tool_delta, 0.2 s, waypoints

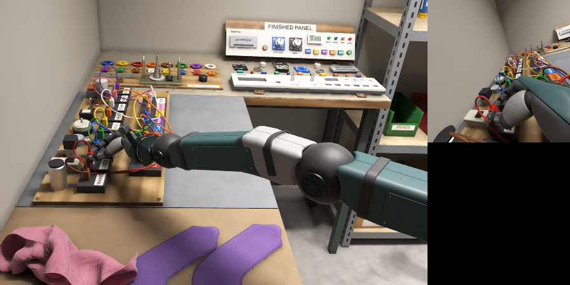R -260 545 877, -88 47 -3, -5 -2 100, 5, tips 15 33 124, 16 60 125, 7 45 62. Base. Camera 608, 3 49 87, 100 -6 0

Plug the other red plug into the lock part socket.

R498500500500499500495t501513496i501487496m500500500 B500500500
